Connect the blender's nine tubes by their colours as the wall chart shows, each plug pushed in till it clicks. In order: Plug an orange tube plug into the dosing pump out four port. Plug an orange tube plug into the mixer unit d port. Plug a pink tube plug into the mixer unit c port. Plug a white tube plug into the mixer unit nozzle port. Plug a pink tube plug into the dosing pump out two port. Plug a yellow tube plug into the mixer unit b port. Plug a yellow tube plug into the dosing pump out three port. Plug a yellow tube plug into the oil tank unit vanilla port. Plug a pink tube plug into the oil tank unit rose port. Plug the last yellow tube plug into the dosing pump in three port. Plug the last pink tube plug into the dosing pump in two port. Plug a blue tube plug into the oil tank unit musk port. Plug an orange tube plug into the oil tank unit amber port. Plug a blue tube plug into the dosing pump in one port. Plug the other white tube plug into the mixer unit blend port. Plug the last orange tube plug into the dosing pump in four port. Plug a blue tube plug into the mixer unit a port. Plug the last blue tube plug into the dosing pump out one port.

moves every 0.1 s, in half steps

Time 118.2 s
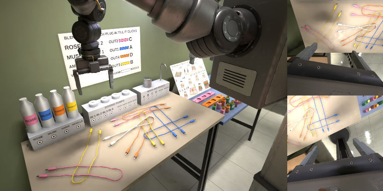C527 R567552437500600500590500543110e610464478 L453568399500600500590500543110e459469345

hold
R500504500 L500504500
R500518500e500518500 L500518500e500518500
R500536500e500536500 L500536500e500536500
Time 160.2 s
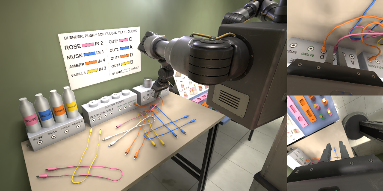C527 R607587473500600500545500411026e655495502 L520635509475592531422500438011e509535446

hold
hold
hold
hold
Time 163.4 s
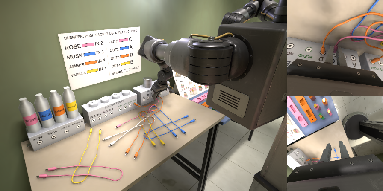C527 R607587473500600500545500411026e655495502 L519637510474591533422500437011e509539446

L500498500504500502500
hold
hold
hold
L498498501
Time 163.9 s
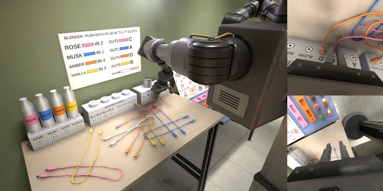C527 R607587473500600500545500411026e655495502 L519637511473590533422500437011e509539446

L497498502
L496498505
L496500505
L496500505
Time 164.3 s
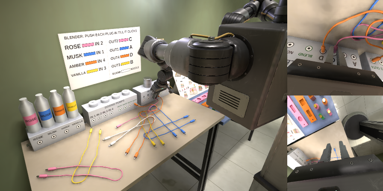C527 R607587473500600500545500411026e655495502 L518636511473590533422500437011e509539446

L496500505
L496500505
hold
L496500505
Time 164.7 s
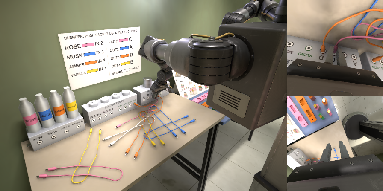C527 R607587473500600500545500411026e655495502 L518636512473591533422500437011e509539446

hold
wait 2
L496502505
L496500505
L496500505
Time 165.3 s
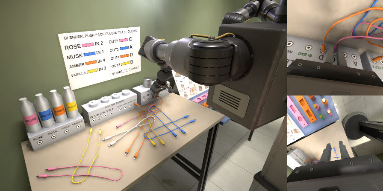C527 R607587473500600500545500411026e655495502 L517636512473590533422500437011e509539446

L496500505
L496500505
L496500505
L494500506500500500500
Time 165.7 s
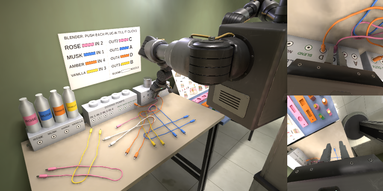C527 R607587473500600500545500411026e655495502 L517636512473591533422500438011e509539446

L492500507
L494500509500498500500
L492500510500498500500
L490502511
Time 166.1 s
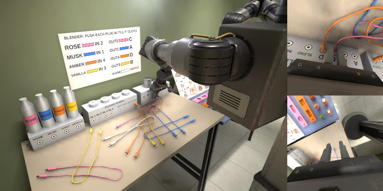C527 R607587472500600500545500411026e655495502 L517636513474591531422500437011e510539446

L488502512500500500500
L488502512
L487502513500500500500
L487502513500498500500
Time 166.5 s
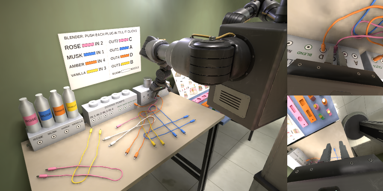C527 R607587472500600500545500411026e655495502 L517636513475592530422499437011e510539446

L486504515497498499500
hold
L488502512500500500500
L487502513500500500500
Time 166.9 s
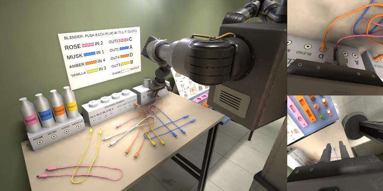C527 R607587472500600500545500411026e655495502 L516636514476593528422499437011e512540447

L485502514499500498500
hold
L483502515500498500500
hold
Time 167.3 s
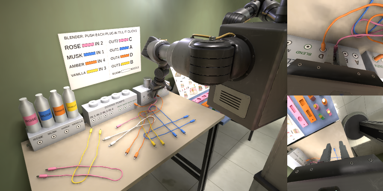C527 R607587472500600500545500411026e655495502 L516636514478594525422499437011e513540447

L483502515500498500500
L483504515500498500500
L483504515500498500500
L483504515500500500500
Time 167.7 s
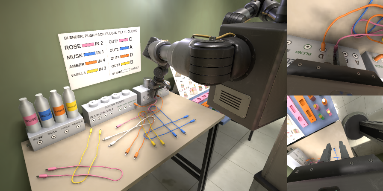C527 R607587472500600500545500411026e655495502 L516636514480595522422499437011e514541448

L483504515500500500500
hold
L482502516
hold
L498504504500500500500
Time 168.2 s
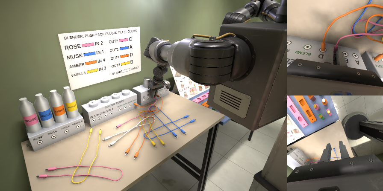C527 R607587472500600500545500411026e655495502 L516636514482596521422499437011e515541448

hold
hold
hold
hold
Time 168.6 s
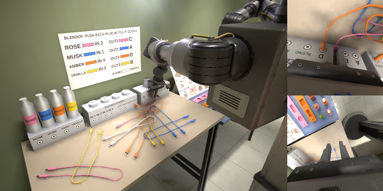C527 R607587473500600500545500411026e655495502 L516636514482596520422498437011e514541448

L500500500500500500500
hold
hold
hold
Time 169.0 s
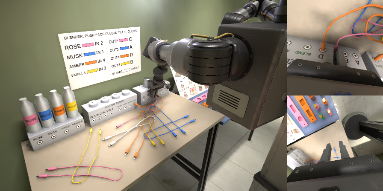C527 R607587473500600500545500411026e655495502 L516636514482596520422498437011e514540448

L501500502500500500515
hold
hold
hold
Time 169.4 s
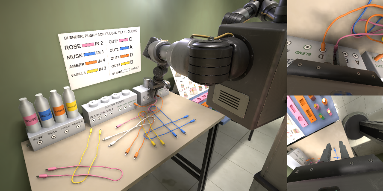C527 R607587473500600500545500411026e655495502 L516636514481596520422498437011e514540448

hold
hold
hold
hold
L499500498
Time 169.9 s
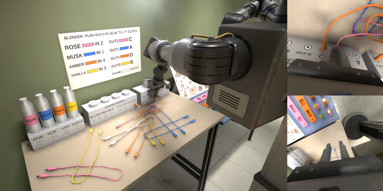C527 R607587473500600500545500411026e655495502 L517636514482596520422498437026e515541448

L497502499
L497496499
L498470492500498500500
L496442479500490500500
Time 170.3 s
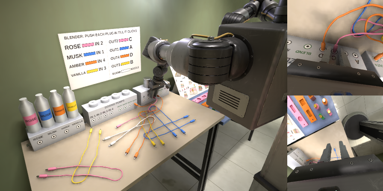C527 R607587473500600500545500411026e655495502 L516634513482596520422498437026e513539447

L485428448500472500500
L469430418499454498500
L453448400499444498500
Re500500500 L444470392499442498500e419468455
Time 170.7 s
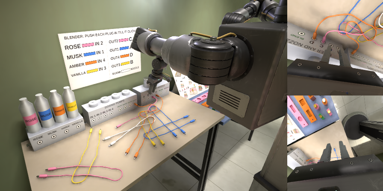C527 R607587473500600500545500411026e655495502 L511621499477596515443499418026e498528442

L439486387499444498500e428464455
L439492387499444498500e433458452
L438498386498446497500e437470450
L437502384496446498500
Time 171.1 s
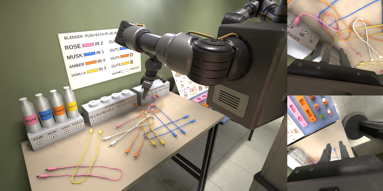C527 R607587473500600500545500411026e655495502 L498619476474596506479500402026e484521431

L438504386497448499500e435486439
L438506386499448498500e441484437
L438508386499448498500
L439510385499448498500
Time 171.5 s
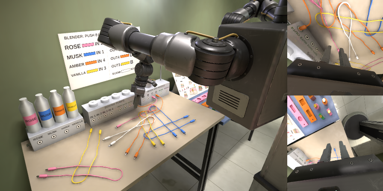C527 R607587473500600500545500411026e655495502 L485620453475597496516500401026e470519418

L440510389499448498500
L439514387499448498500
L439518387500446500500e446508404
L441522391500446500500
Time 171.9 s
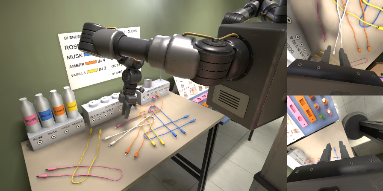C527 R607587473500600500545500411026e655495502 L472623430479597488551500414026e457521398

L447528401500448500500
L455538415499454498500
L469544441500470500500
L481540469
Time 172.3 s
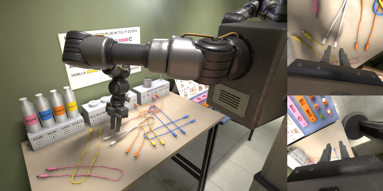C527 R607587473500600500545500411026e655495502 L463630412484597482575500434026e451526382

L493524488
hold
hold
hold
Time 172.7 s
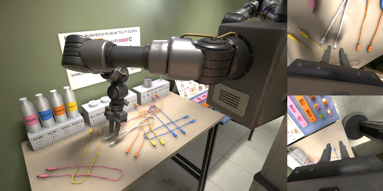C527 R607587473500600500545500411026e655494502 L462633411484597482576500435026e451528381

L500502500
L497522495
L495544489497498499500
L493552488
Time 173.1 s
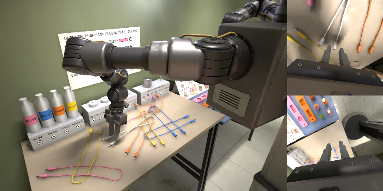C527 R607587473500600500545500411026e655494502 L461637410484597481576500435026e451531382

L494546490e500538496
L496532493e498534489
L497522495e498526489
Le500512496
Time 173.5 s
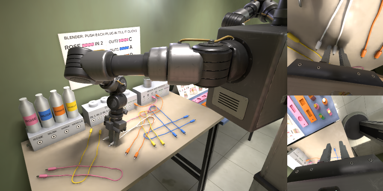C527 R607587473500600500545500411026e656495501 L460645408485597481576499435026e451538381

hold
L500500500
L500500500500500500474
hold
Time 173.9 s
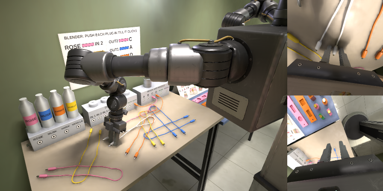C527 R607587473500600500545500411026e656495501 L460645408484597481576499435024e451539380

hold
hold
hold
hold
L500474500
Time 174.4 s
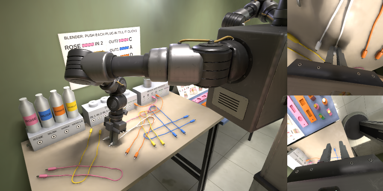C527 R607587473500600500545500411026e656495501 L460645408484597481576499435011e451539381

L500448500
L500420500
L502410499500500500500
L502414499e498444485
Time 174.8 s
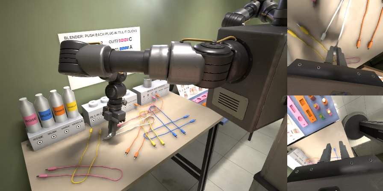C527 R607587473500600500545500411026e656495501 L460629408484597482576500435011e450531376

L500434500e500448493
L498462501e502464499
Le502486503
hold
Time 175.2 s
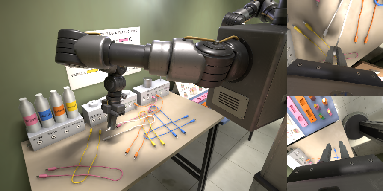C527 R607587473500600500545500411026e656495502 L460622408484597481576499435011e450523375

hold
hold
B500500499
B500500489
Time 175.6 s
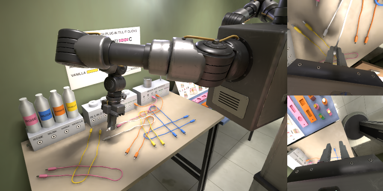C527 R607587473500600500545500411026e655495502 L460622408484597481576499435011e450523375

B500500471
R503500501 L502498503 B500500453
B500500443
L505498504 B500500438
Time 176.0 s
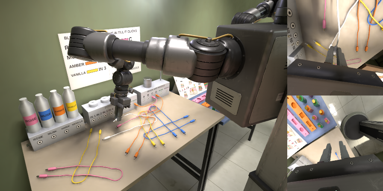C527 R622587472500600500532500405026e671495495 L467622430482597483566499425011e452523395

R504500500 B500500442
B500500455
B500500471
R495498499
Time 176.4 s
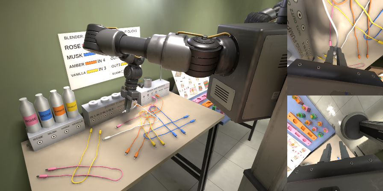C527 R634587470500600500521500402026e688495485 L476622446480597486557500418011e457523417

L495502496
R496500500
hold
L503498501
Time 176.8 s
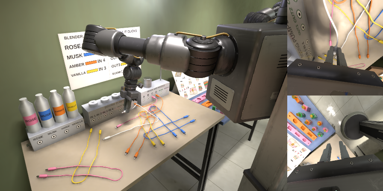C527 R633587470500600500521500402026e688495485 L475622445480597486557499418011e457523416

hold
hold
hold
L517490520503516501500
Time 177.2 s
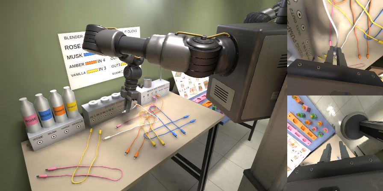C527 R633587470500600500521500402026e688495485 L475622446480597486556500417011e457523416

L539480544504532502500
L564480571505544504500
L580488590507552503500
L588492599507554503500
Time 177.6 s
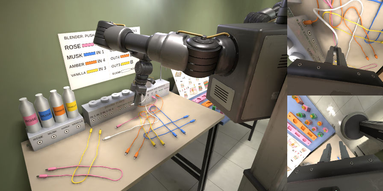C527 R633587470500600500521500402026e688495485 L489619461475597497526504403011e464521429

L589496600508552502500e572490587
L590498598507548500500
L590498598507548500500
L590498598509546499500
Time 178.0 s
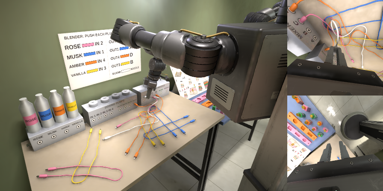C527 R633587470500600500521500402026e688495485 L508618482476596511491509401011e479520446

L592498601508546498500
L591500599508546498500e571504551
L592502598508548498500e570504546
L591506599508548498500e566508539
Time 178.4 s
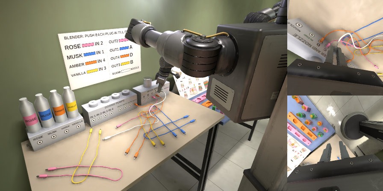C527 R633587470500600500521500402026e688495485 L527619502483596522458513410011e494521457

L589510600507546496500e567516537
L586520600509548495500e567520534
L581530598509548495500e565534531
L563550588507542496500e559548525
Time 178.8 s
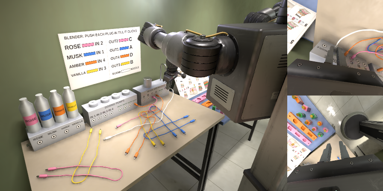C527 R633587470500600500521500402026e688495485 L545624523495595530431519430012e509525464

L544568576505534497500
L517568551503520498500
L499554529
L492530510502500499500
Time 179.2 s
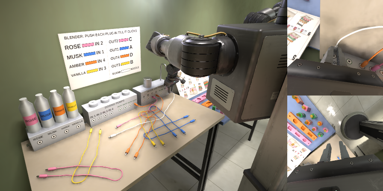C527 R633587470500600500521500402026e688495485 L549636532500595532423520439012e518537467

hold
hold
hold
hold
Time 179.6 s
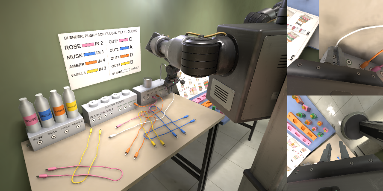C527 R633587470500600500521500402026e688495485 L548637532500595532424521439012e518538467

hold
hold
L498502501
L496504505
L495504508
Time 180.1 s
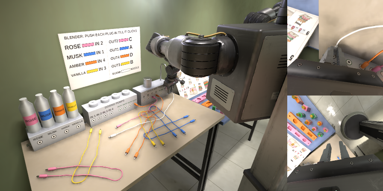C527 R633587470500600500521500402026e688495485 L548637533500595532424521439012e519538467

L492500510
L492498510
L494498509
L490500511
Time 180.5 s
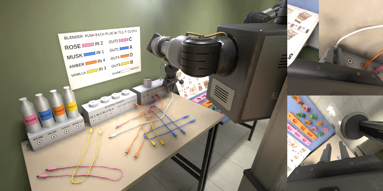C527 R633587470500600500521500402026e688495485 L547637534500595532424521439011e519539467

L489500513
L488500514
L488500514
L484500517
